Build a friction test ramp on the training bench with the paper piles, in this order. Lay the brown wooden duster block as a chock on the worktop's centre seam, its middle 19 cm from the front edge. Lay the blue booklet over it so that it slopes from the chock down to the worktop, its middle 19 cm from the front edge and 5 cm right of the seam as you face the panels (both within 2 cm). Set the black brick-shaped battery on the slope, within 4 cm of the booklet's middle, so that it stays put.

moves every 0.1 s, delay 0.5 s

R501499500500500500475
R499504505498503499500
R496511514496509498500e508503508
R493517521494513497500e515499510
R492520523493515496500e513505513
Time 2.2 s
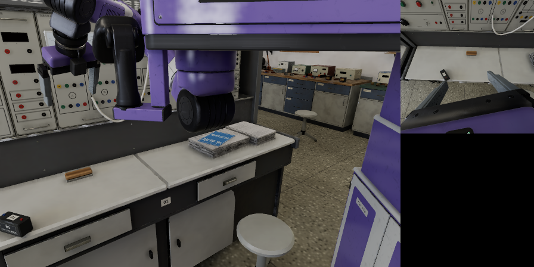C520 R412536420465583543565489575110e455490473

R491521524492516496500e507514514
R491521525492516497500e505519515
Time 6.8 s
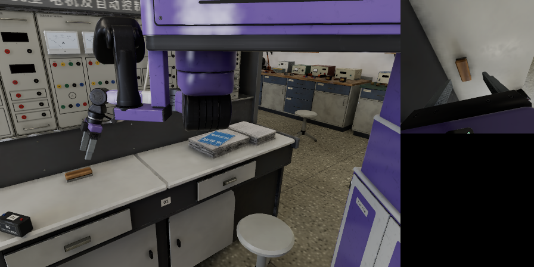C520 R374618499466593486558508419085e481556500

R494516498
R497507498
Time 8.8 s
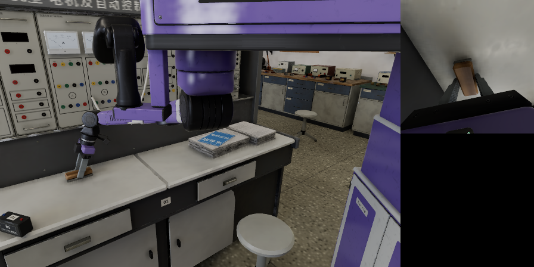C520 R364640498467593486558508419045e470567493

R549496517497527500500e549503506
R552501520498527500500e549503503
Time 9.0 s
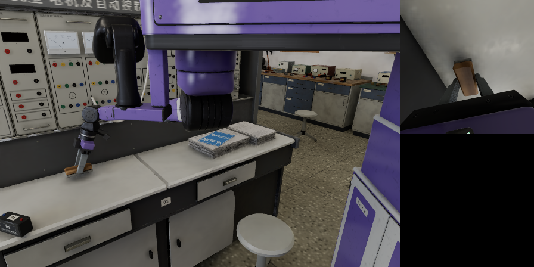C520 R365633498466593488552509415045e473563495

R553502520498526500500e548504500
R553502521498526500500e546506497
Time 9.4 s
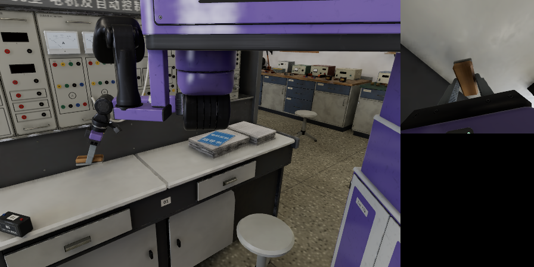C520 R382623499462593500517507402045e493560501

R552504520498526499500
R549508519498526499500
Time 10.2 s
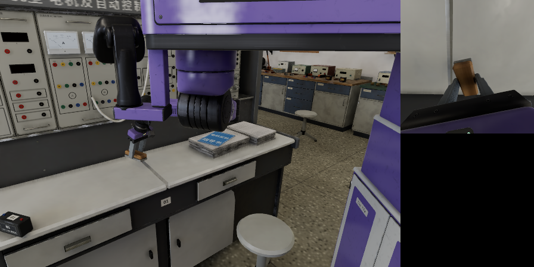C520 R428626517472593523439501421045e533566497

hold
R500500499
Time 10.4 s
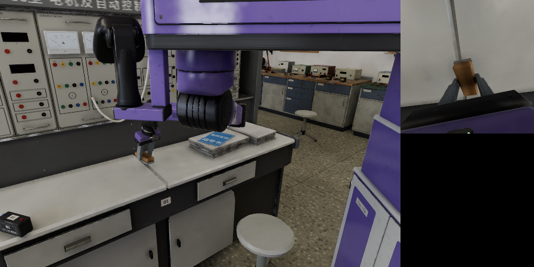C520 R436631520476593527425500434045e538570493

hold
hold
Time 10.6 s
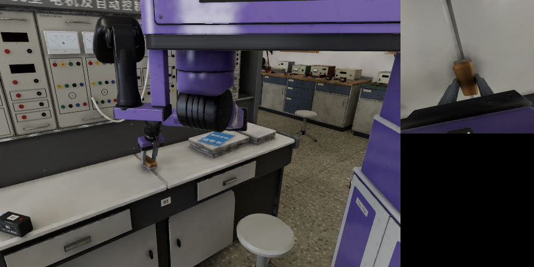C520 R439638521479593529419500441045e538574492

R500499499500500501530
hold
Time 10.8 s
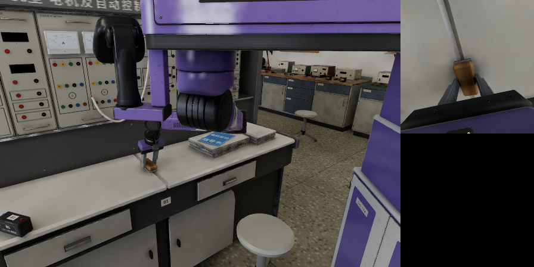C520 R439642521480594529418500442045e538576491

hold
R500499500
R501491499
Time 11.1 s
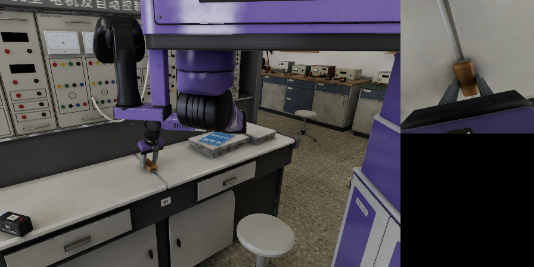C520 R439642521480594529418500442044e538576491

R503477496
R506463496500499499500e506480506
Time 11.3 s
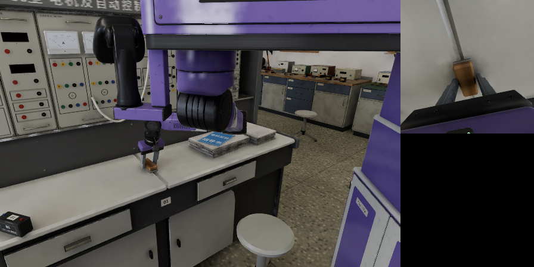C520 R439642521479593529418500442062e538576491

R510453497e507471508
R518454503500496497500e513468505
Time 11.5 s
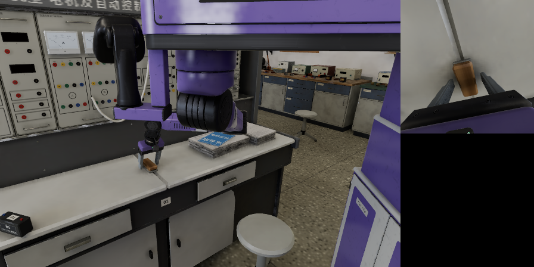C520 R439642521479593529418500442074e538576491

R530463514500492495500e520469500
R539473523500490493500e525470496
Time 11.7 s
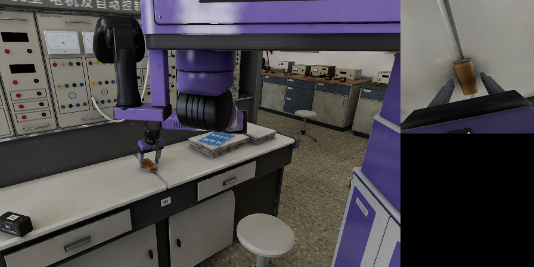C520 R440639521479593529418500442074e538576491

R544481527500489492500
R546486529500488491500
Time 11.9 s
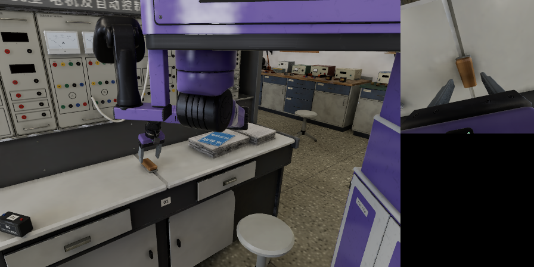C520 R441630520479593529419500441074e539572492

R546488530501488491500
R546488531502488492500
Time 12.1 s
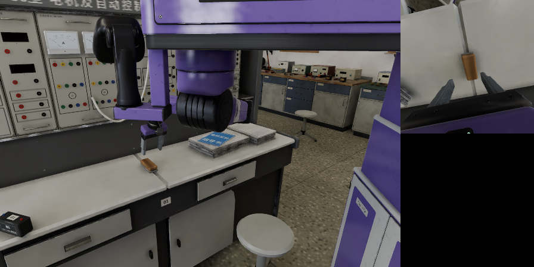C520 R446621522481594528421503438074e542565493

R546489531502488492500e519480490
R546490531503488491500
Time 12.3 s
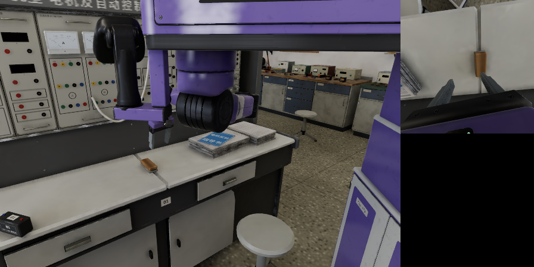C520 R455616527484595527427507432074e548558492

R546491531503488492500
R546492531503488492500
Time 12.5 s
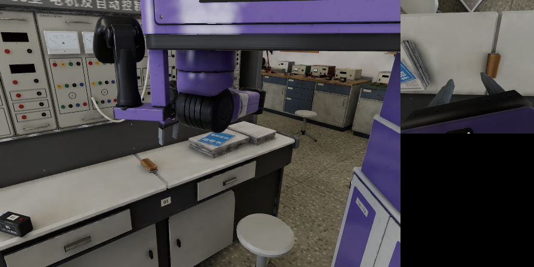C520 R466613534488596526435512425074e554553490

R546493531504488492500
R546494531505488492500e513490490
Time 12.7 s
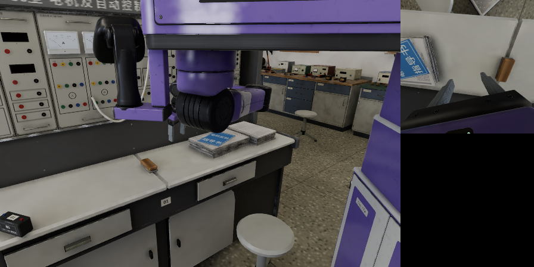C520 R476611541491596526443516420074e558550488

R546495532506488493500e512491491
R545495532506488493500
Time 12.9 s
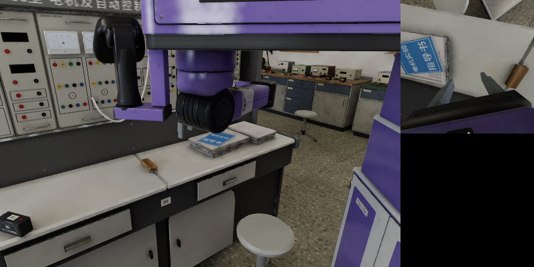C520 R486609548495596527452521415074e562545486

R544496530505489493500
R536497525505490494500
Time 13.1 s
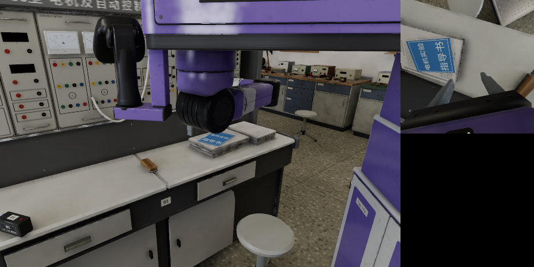C520 R497607555498596529462526411074e565543484

R526497518504493496500
R516498510503496498500
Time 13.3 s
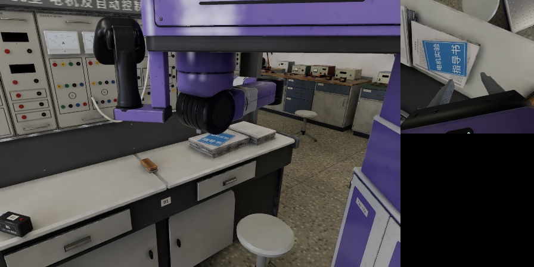C520 R507607562500595532472531409074e568541482

R506498503
R501498500
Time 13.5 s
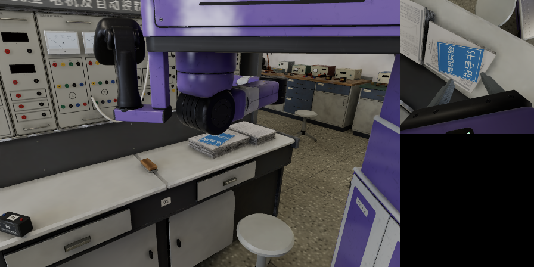C520 R517606570502593536482536408074e570540480

hold
hold
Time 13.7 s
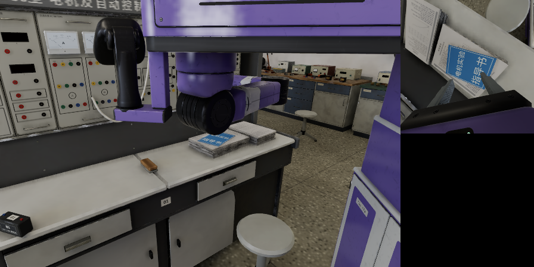C520 R525605575503592539490539408074e571541478

hold
hold
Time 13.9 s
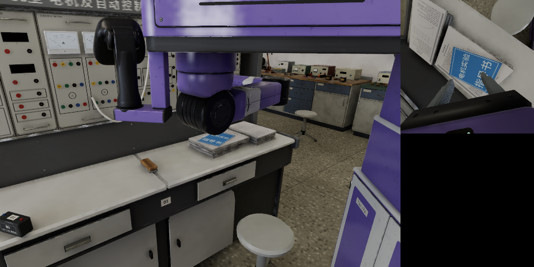C520 R528605577503591540492540409074e572541478

R498499499
hold
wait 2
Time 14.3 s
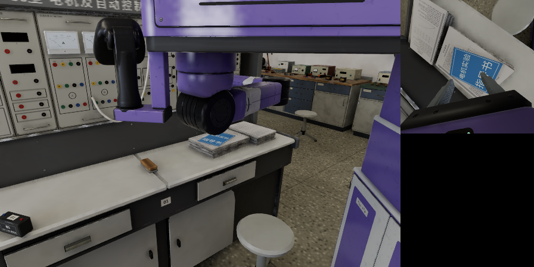C520 R528605577503591541492541409074e572541478

R500513505500500500467
R500528510e491514508
R499536512e489516509
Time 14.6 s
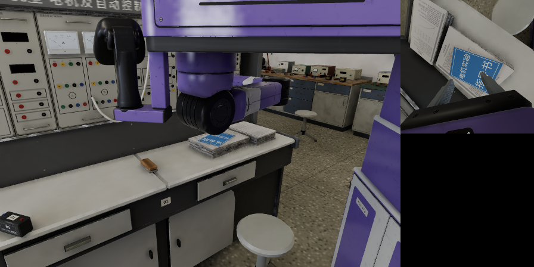C520 R527605577503591541492541409074e572541478

R500538512
R500533508
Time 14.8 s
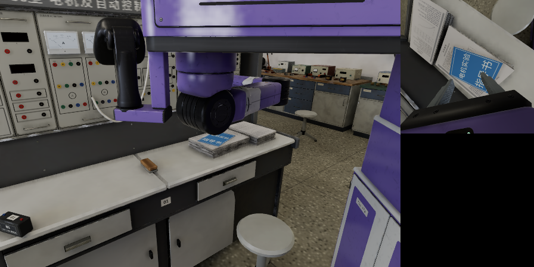C520 R527605577503591541492541409074e572541478

R500523502
R499513492
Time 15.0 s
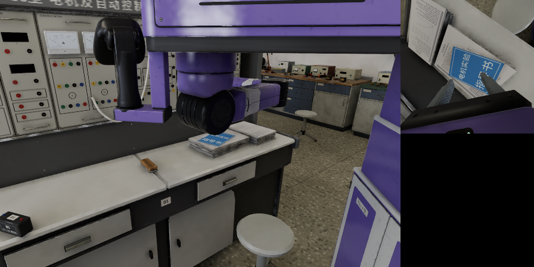C520 R527610579503591540492540409074e571543478

R499505484
R499504477
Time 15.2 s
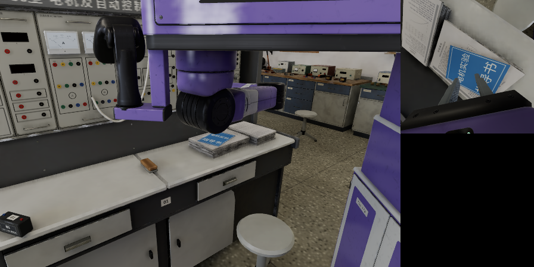C520 R527618582503592540492540409041e569546480

R499504473
R498505471e514499487
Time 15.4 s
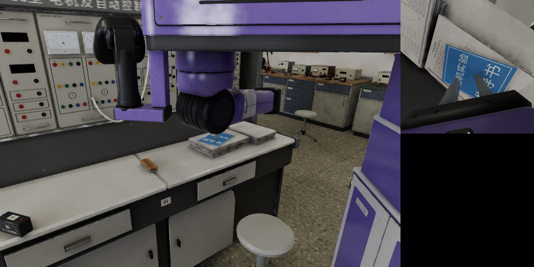C520 R527625583503592540492540409041e567551482

R497505471
R498504474
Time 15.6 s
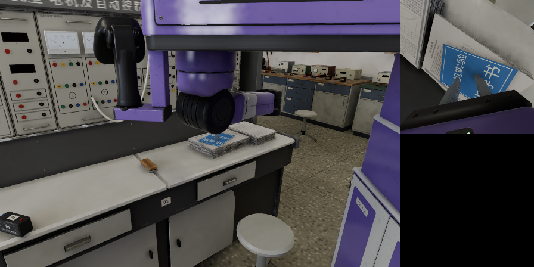C520 R527627581503591541492541409040e567553481

R499503479
R499494486500500500500
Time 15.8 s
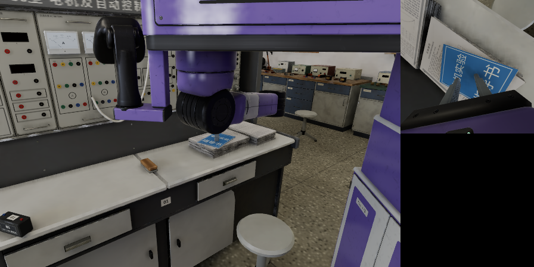C520 R527627576503591541493541409040e570553478

R500485490502500499500
R499485487509500499500
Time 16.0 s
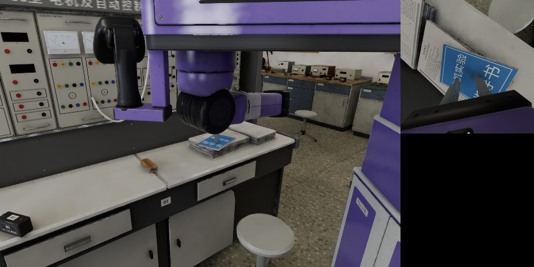C520 R526627571503591541492542409039e573553475

R498493480514500499500
R498497477516500499500
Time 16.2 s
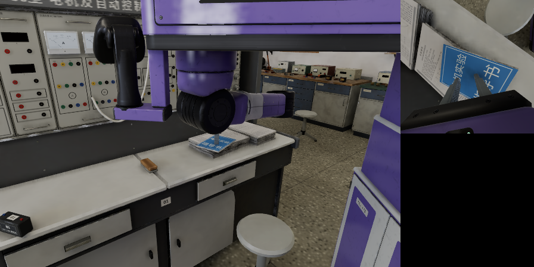C520 R526627566503591541493541409040e576552472

R498498477517500499500
R497498477517499499500
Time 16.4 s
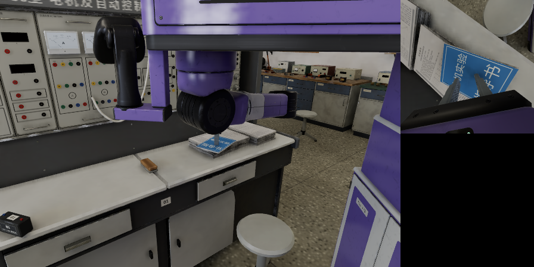C520 R525625563503591542493542410041e578552471

R497498477517500499500
R497497477517500499500
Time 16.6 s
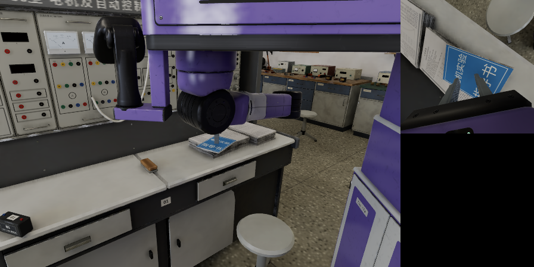C520 R525623560504587549493550413041e580552467

R497497477517500499500
R498497477517500499500
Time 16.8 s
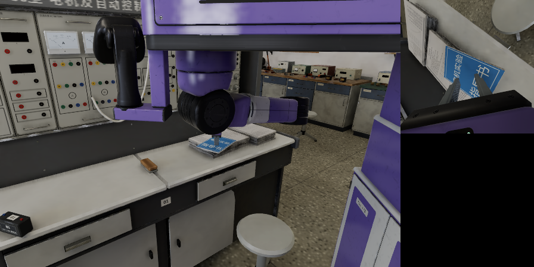C520 R525622555505580560494560420041e585556461

R498497478516500499500e499528465
R498497483513500499500e498518475
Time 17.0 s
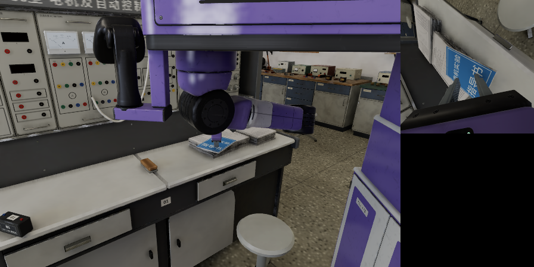C520 R524622550505571570495570429041e588562453

R498498488509500499500e499510484
R499499493505500499500e500504492
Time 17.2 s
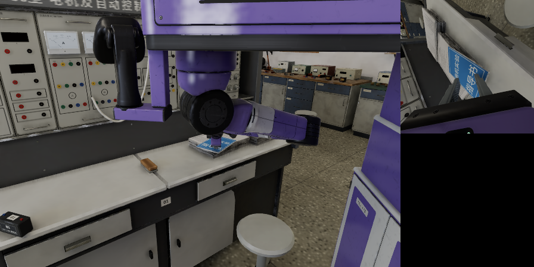C520 R524622545506562579495579439041e589569446

hold
hold
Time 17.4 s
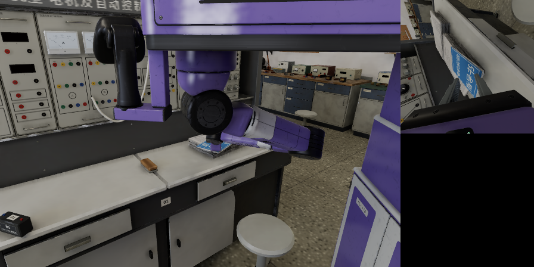C520 R523621540506551586495586449041e590577437

hold
hold
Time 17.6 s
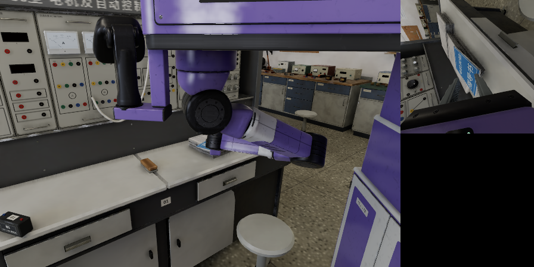C520 R522621536507543590496590457041e590581431

hold
R501499501
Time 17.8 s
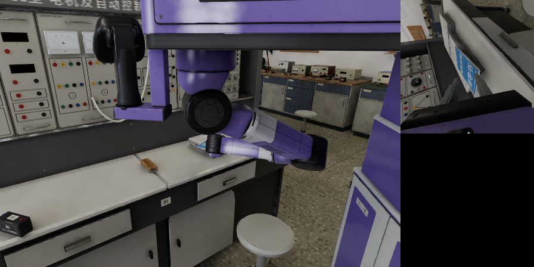C520 R522621535507541591497591460041e589582429

hold
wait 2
R501512498501500500500e498505498
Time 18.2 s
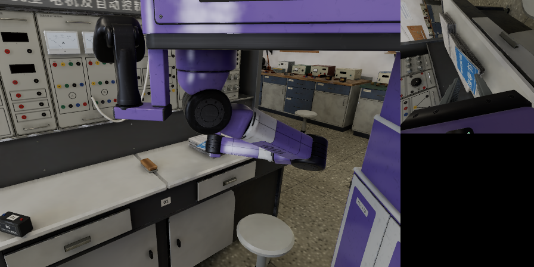C520 R522621535507541591497591460041e589582429

R502523499503501500500e498505501
R503522506505501500500e495508503
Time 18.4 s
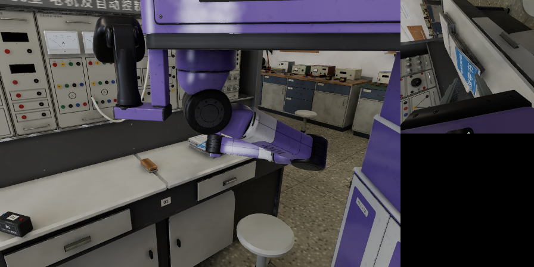C520 R523621535507541591497591460041e589582429

R502517513506500500500
R502512515505500499500
R502507513504500499500
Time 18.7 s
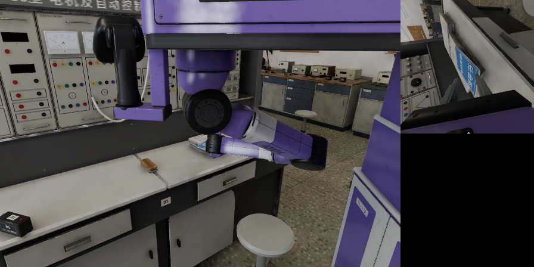C520 R523621535507541591497591460041e589582429

R501502508
hold
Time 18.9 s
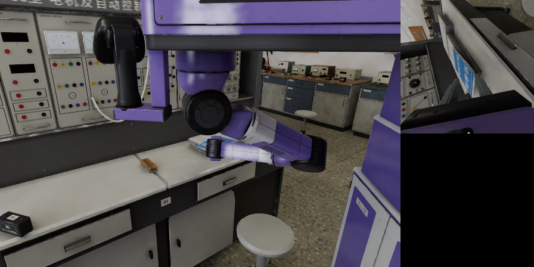C520 R523626535508539592497592462041e589583429

hold
hold
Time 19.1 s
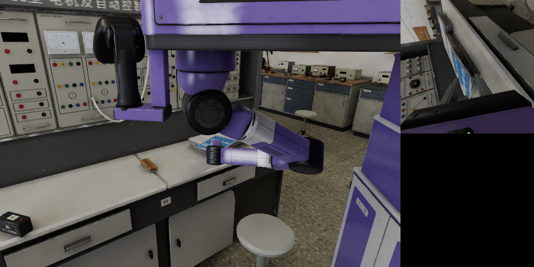C520 R524630538508534594497594466041e587586429

R500499499500500500460
R500499499500500500460
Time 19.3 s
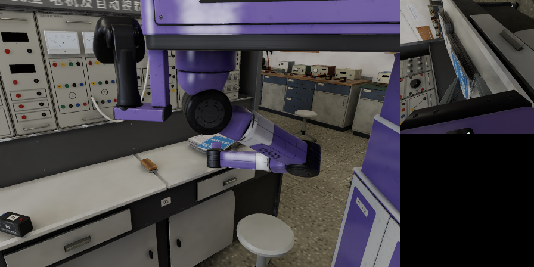C520 R524632541508531595498595469041e586588430

R500499500500500500460
R500499500500500500476
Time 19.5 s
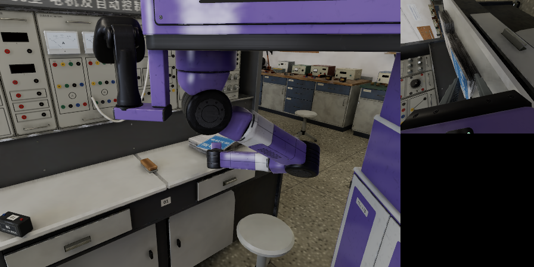C520 R524632542508531595497595469041e586588430

hold
hold
R500493500
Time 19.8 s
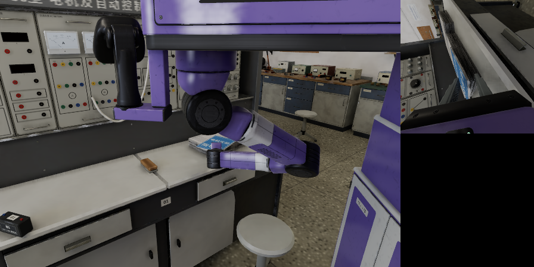C520 R524632542508531595497595469034e586588430

R500480500
R500466501
